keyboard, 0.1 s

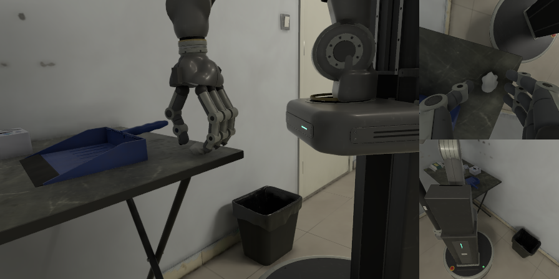R -32 139 646, 0 100 0, 83 0 -56, 66, tips 0 -45 175, 30 44 178, 0 44 178, -30 44 178. Camera 938, -1 22 98, 100 6 0

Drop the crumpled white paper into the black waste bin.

> f4 s1
